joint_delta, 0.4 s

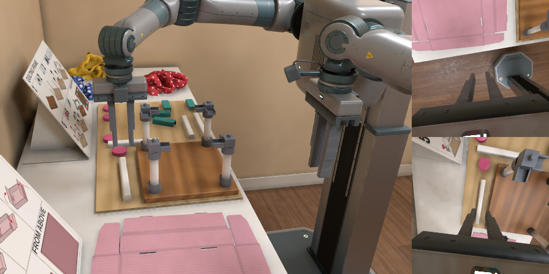R joints 97 -5 -104 56 -76 82 -31, 691 108 136, -1 0 -100, -100 -1 1, 30. L joints 85 95 -66 141 105 -102 47, 314 449 221, 0 0 -100, -2 -100 0, 31. Torso joints 694. Base. Camera 714 1100 640, -21 -87 -45, -97 22 4

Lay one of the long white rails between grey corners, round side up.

R438496472488462447497500 L500500500501500500500500 B500500500
